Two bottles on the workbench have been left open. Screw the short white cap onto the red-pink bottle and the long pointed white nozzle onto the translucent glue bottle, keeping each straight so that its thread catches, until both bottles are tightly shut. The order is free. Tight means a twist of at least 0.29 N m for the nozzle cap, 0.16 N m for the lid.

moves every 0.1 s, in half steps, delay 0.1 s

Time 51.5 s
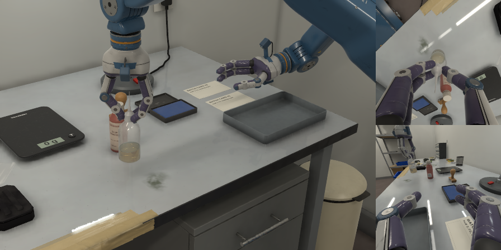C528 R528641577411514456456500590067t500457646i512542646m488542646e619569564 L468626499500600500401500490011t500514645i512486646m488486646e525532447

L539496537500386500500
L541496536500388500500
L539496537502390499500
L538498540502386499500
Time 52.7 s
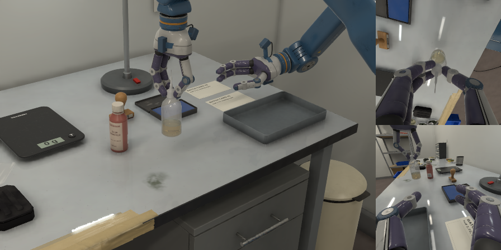C528 R528641577411514456456500590067t500457646i512542646m488542646e619569564 L491626527500600499582500443011t500514645i512486646m488486646e540524471

L538496540500388500500
R503496492 L539496542500386500500
R501498482500496500500 L539496542503390501500
R497500469500494500500 L538496540503390501500
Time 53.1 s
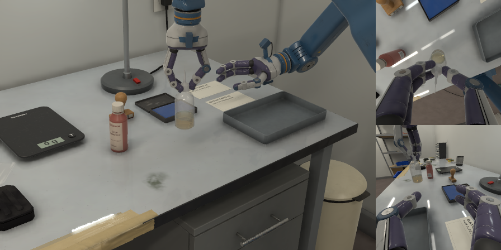C528 R528641577411514456456500590067t500457646i512542646m488542646e619569563 L499626537500600499598500522011t500514645i512486646m488486646e547524480

R491502451500490500500 L540496539502388499500
R483502439500486500500 L538496540502388499500
R477502436500484500500 L539498542500386500500
R472502438500484500500 L538498540500392500500
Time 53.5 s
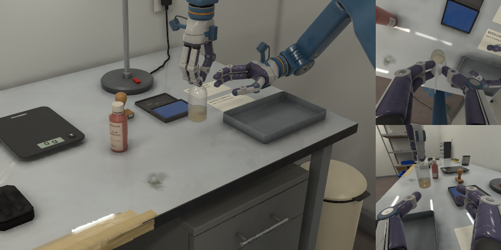C528 R525642569415514450450500586067t500457646i512542646m488542646e616570560 L506625546500600500552500585011t500514645i512486646m488486646e553525487

R467500443499486503500 L531496530502414499500
R464498446498486501500 L522496519502442499500
R469494457500488500500 L512498508502470499500
R479494470500492500500
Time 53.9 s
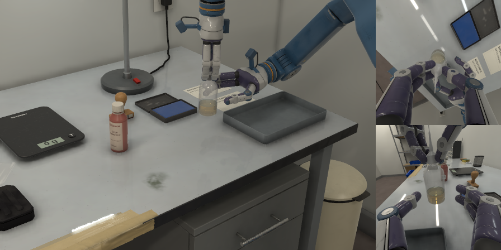C528 R518643558420514441441501581067t500457646i512542646m488542646e612575555 L512625553500600500492500600011t500514645i512486646m488486646e558527492

R494494483
L503496497
R506494493501500502500
hold
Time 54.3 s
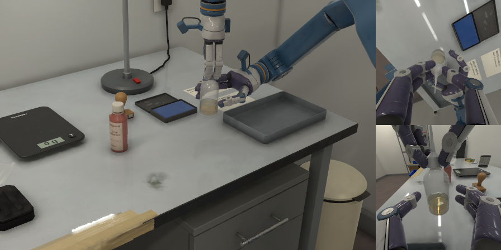C528 R515643555422514438438501578067t500457646i512542646m488542646e611578554 L513625553500600500488500599011t500514645i512486646m488486646e558527492

hold
hold
hold
hold
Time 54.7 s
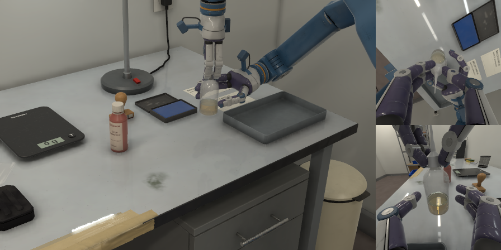C528 R514643555422514439438500578067t500457646i512542646m488542646e611578554 L513625553500600500488500599011t500514645i512486646m488486646e558527492

L504496498
hold
L505498497
hold
